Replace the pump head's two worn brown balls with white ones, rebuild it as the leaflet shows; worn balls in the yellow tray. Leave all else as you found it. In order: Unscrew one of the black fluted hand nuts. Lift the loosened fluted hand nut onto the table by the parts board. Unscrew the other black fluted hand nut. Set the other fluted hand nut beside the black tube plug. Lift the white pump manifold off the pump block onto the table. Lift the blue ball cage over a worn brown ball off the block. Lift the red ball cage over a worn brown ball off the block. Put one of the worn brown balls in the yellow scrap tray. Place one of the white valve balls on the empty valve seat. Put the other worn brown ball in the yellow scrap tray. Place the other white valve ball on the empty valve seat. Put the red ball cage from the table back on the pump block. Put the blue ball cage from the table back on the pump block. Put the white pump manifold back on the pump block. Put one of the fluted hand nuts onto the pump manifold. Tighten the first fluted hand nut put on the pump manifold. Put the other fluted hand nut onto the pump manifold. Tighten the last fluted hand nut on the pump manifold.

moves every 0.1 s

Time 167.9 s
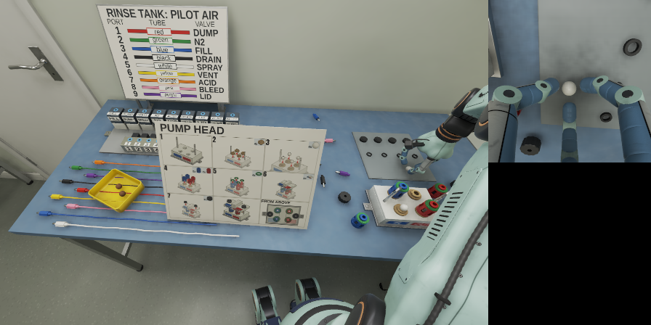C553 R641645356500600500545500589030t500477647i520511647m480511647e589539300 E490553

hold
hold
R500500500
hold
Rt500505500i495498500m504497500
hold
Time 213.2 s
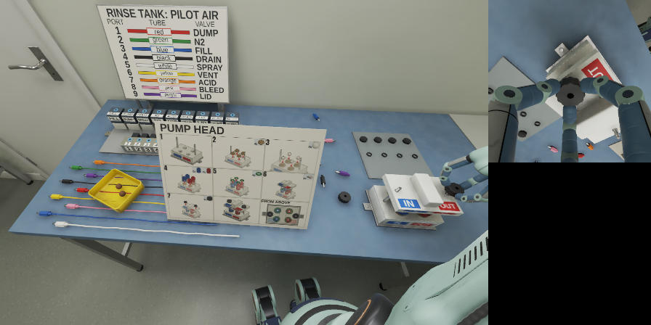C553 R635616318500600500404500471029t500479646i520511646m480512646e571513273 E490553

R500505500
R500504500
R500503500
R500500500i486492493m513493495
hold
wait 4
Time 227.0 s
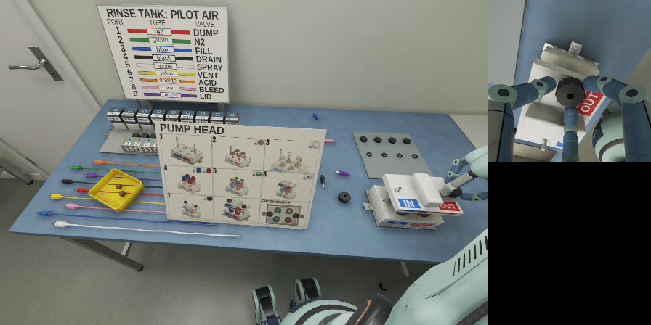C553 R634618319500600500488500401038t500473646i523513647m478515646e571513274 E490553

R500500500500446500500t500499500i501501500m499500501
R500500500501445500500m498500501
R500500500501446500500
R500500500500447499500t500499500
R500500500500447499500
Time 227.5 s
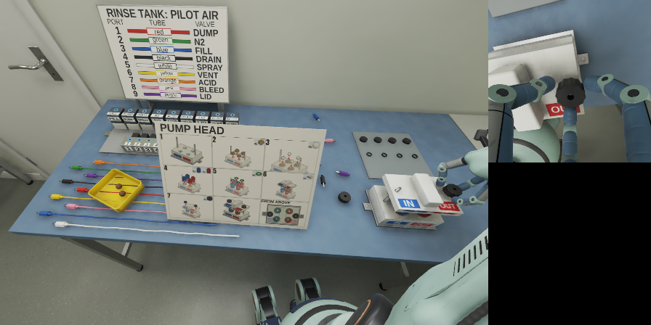C553 R634618319500600500578500438040t500472646i524514647m476515646e571513274 E490553

R500500500500446500500
R501500500500447500500
R501500500500446500500
R500499500500446500500
R500499500500446500500
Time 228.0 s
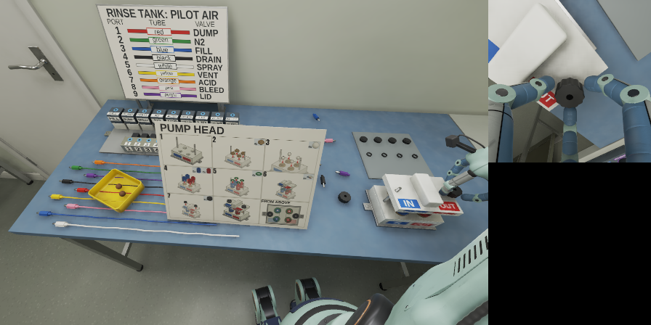C553 R634618319500600500594500534040t500472646i524514647m476515646e571513274 E490553

R500500500500446500500
R500501500500446500500
R500500500500447499500
R500500500500447499500
R499500500500446500500
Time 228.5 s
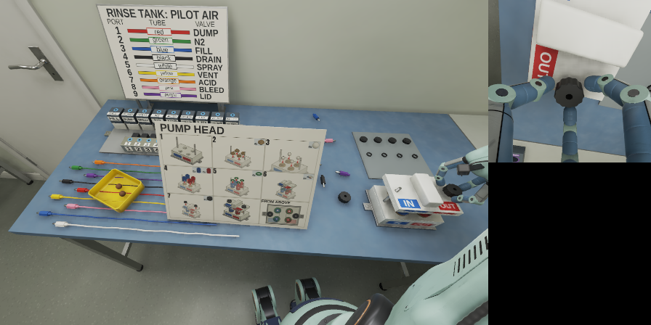C553 R634618319500600500521500598040t500472646i524514647m476515646e571513274 E490553

R500500500500446500500
R500500500500447500500
R500500500500447500500
R500500500500447500500
R500500500500455499500i501500500
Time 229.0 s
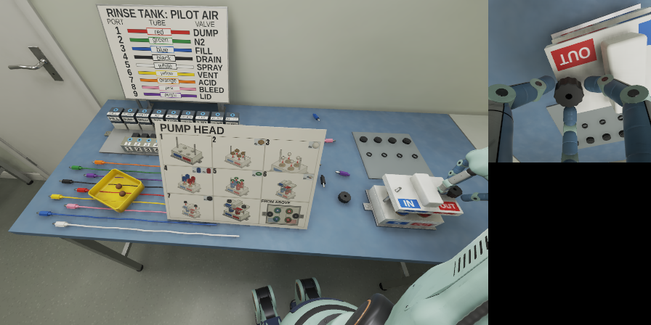C553 R634618319500600500430500572040t500472646i524514646m476515646e571513274 E490553

R500500500500464499500
R500500500500479500500
R500500500500492500500
hold
hold
Rt500504500i496497500m504497500
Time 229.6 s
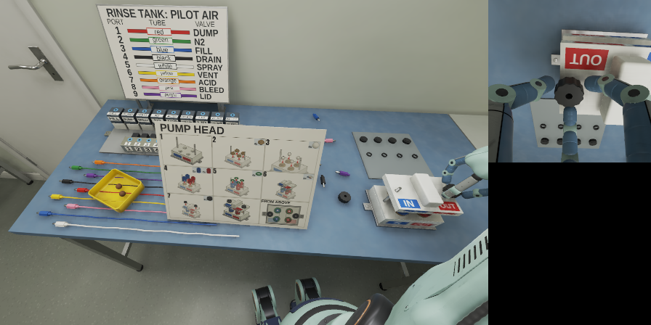C553 R634618319500600500414500551041t500472646i524514646m476515646e571513274 E490553

hold
Rt500504500
Rt500504500i496498500m504497500
Rt500501500i499500500m500499500
Rt500504499i495497498m505497498
Rt500508497i490494495m510494495
Rt500511495i486492493m514492493
R500500500500505500500
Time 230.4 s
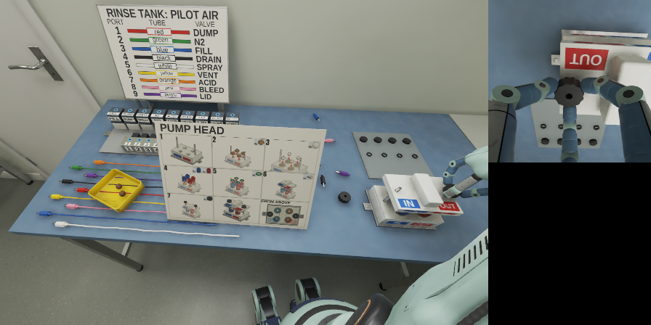C553 R634618319500600500414500551030t500476646i520511646m481512646e571513274 E490553

R500499500500516500500
R500499500500529500500
R500499500500542500500
R500499500500550501500m512492494
R500499500500554501500
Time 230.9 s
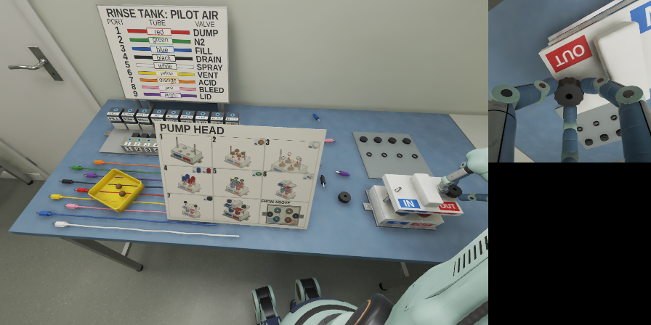C553 R634618319500600500459500591030t500476646i520511646m481512646e571513274 E490553

R500499500500554500500
R499499500500554500500
R499499500500554500500
R499500500500554500500
R499499500500553501500
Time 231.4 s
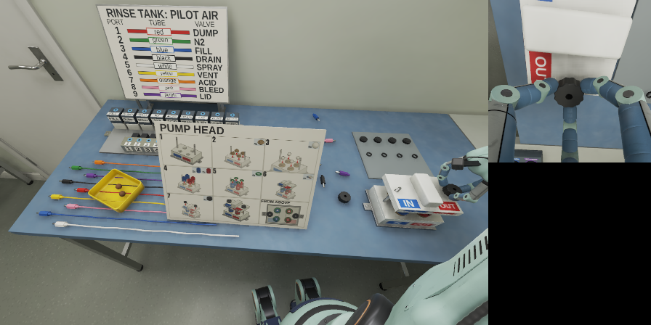C553 R634618319500600500556500583030t500476646i519511646m481512646e571513274 E490553

R499499500500554501500
R499500500500554500500
R499499500500554500500
R499499500500554500500
R499500500500554500500
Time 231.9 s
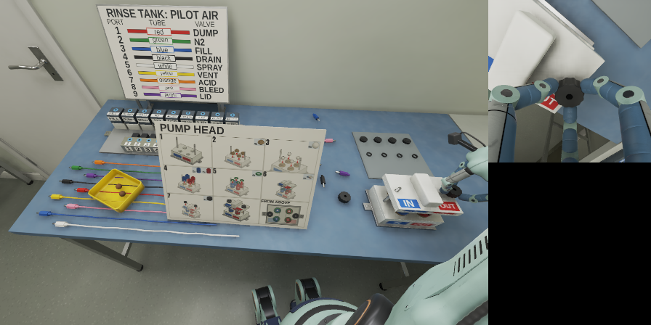C553 R634618319500600500600500496030t500477646i519512646m481512646e571513274 E490553

R499499500501553500500
R499499500501554501500
R499499500500554501500
R499499500500554501500m512490494
R499500501500554500500
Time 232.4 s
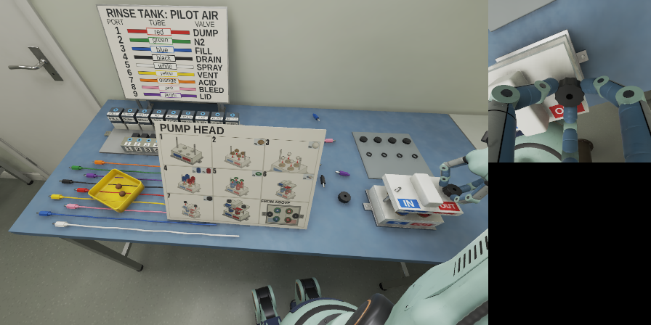C553 R634618318500600500550500414030t500477646i520512646m481512646e571513274 E490553

R499499501500554500500
R499499501500553500500
R500500501500554500500
R500499501500550500500
R500499501500542501500
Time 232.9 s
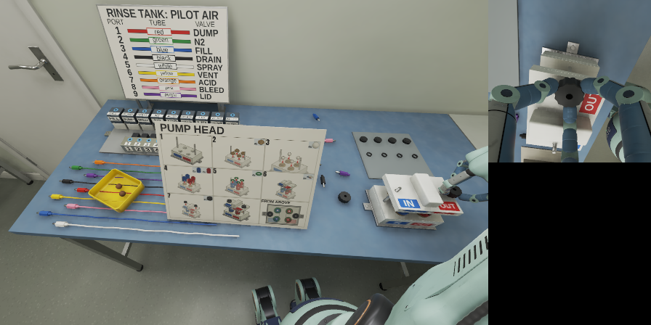C553 R634618318500600500456500410030t500477646i520512646m481512646e571513274 E490553

R500499501500529500500
R500499501500514500500
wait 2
Rt500506498i492495497m507495497
Rt500501500i499499500m501499500
Rt500498500i501501500m499501500
R500500500t500497500i503502500m497501500
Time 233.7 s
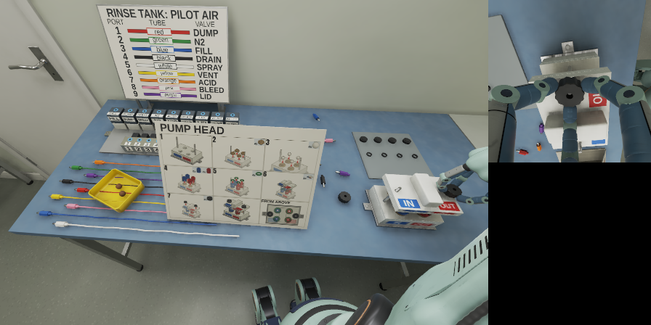C553 R634618319500600500434500425033t500475646i522513647m480513647e571513274 E490553

hold
R500500500
Rm498501500
Rt500499500i501500500m498501500
R500500500500496500500m498501500
R500500500500484500500
R500500500500471500500
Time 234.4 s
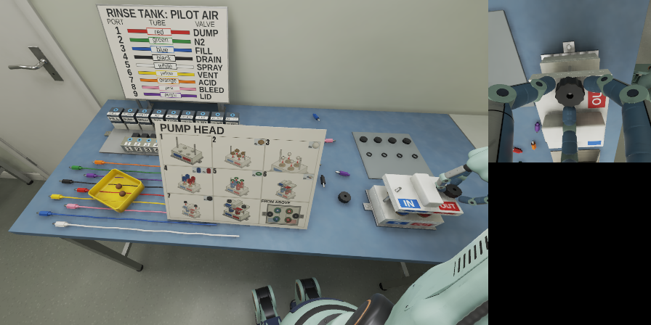C553 R634618319500600500442500418039t500472646i524514647m476513646e571513274 E490553

R500500500500458500500t500499500
R500500500500450499500m499501500
R500500500501447499500i501501500
R500500500501446500500
R500500500500447500500
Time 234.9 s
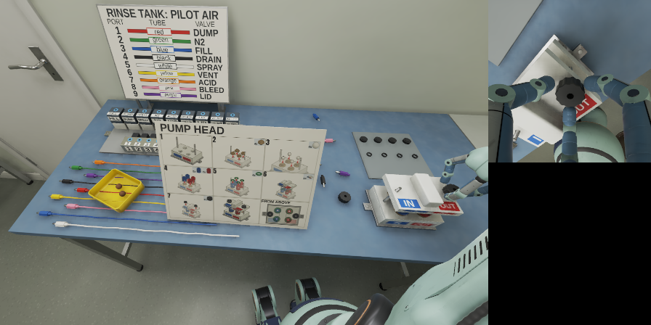C553 R634618319500600501529501404041t500472646i524514647m475514646e571513274 E490553

R500500500500447500500
R500500500500447500500
R500500499500445499500
R500500500500446499500
R500500500500446500500
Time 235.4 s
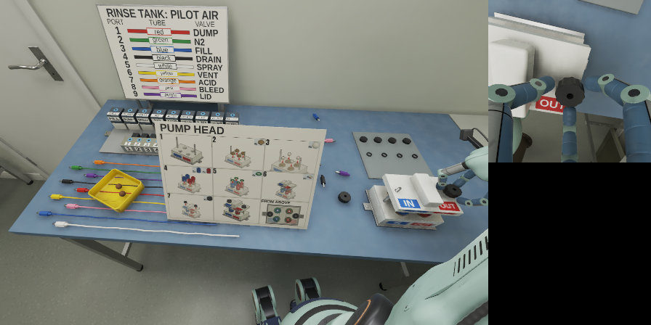C553 R634618319500600500596500473041t500472646i525515647m475514646e571513274 E490553

R500500500500446500500
R500500500500447500500
R500499500500446500500
R500500500500446500500
R500500500500446500500
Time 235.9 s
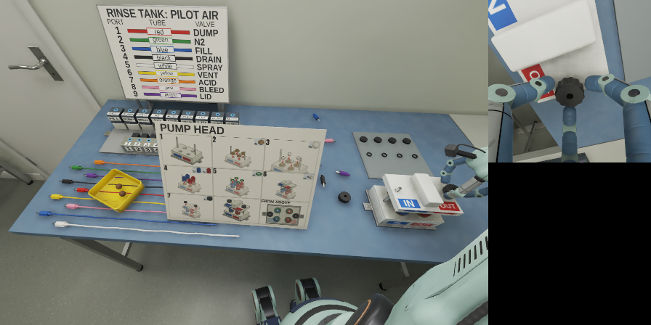C553 R634618318500600500574500568041t500472646i525515647m475514646e571513274 E490553

R500500500500447499500
R500500500500446499500
R500500500500447500500
R500500500500447500500
R500500500500447500500
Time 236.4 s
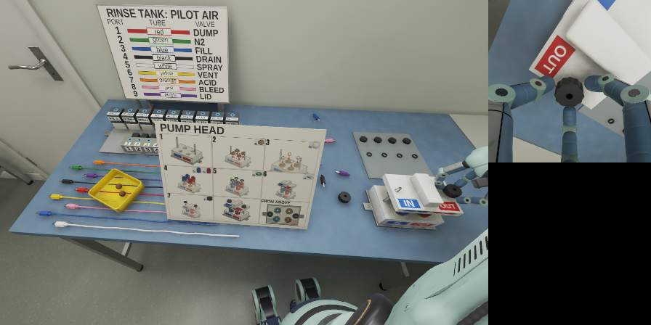C553 R634618318500600500482500598041t500472646i525515647m475514646e571513274 E490553

R500500500500447500500
R500500500500450499500
R500500500500459499500
R500500500500471500500
R500500500500486500500
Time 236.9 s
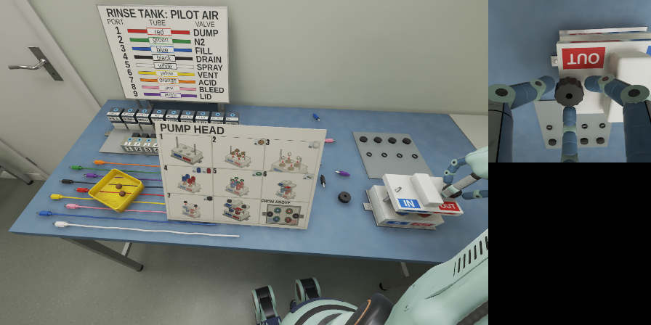C553 R634618318500600500416500555041t500472646i525515646m475514646e571513274 E490553

hold
R500500500500500500500
hold
hold
Rt500504500i496497500m504498500
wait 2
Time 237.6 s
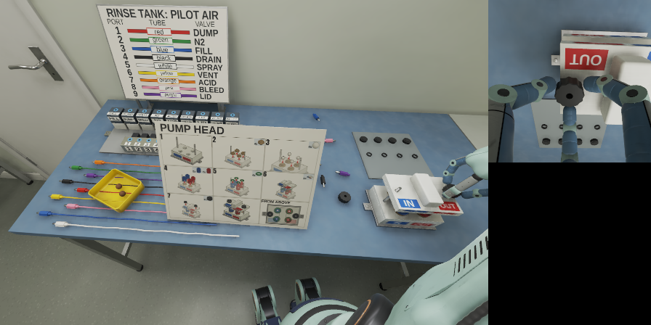C553 R634618318500600500415500552036t500474646i522513647m478513646e571513274 E490553

Rt500504500i496498500m504498500
Rt500504500i496498500m504498500
Rt500501500i499500500m501499500
Rt500502499i495497498m504497498
Rt500507497i490494495m510494495
Rt500510496i486492493m514492493
Rt500510496
R500499500500504500500
R500499500500516500500m512493494
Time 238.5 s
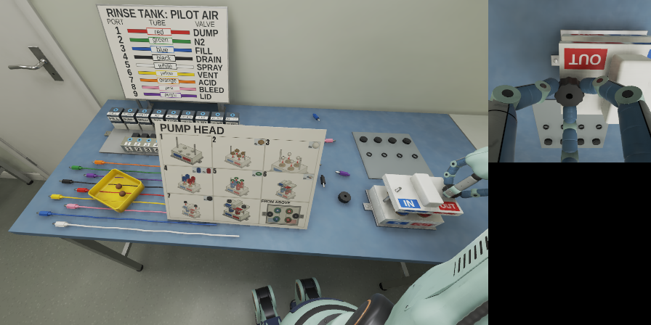C553 R634618318500600500418500557029t500477646i520511646m481512646e571513274 E490553

R500499500500529500500
R500499500500542500500
R500500500500550500500
R500499500500553500500
R500499500500554501500
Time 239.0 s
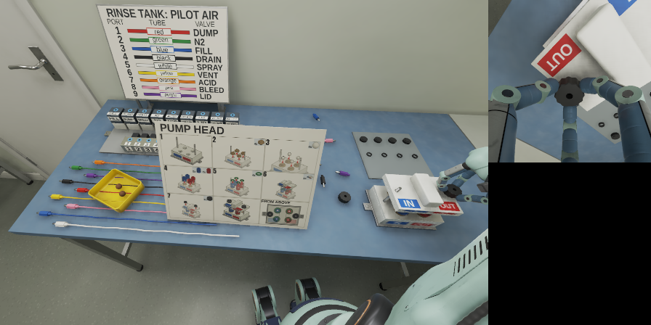C553 R634618319500600500488500599029t500477646i520511646m481512646e571513274 E490553

R500500500500554501500
R500500500500555500500
R500499500500555500500
R500499500500554500500
R500500500500554500500
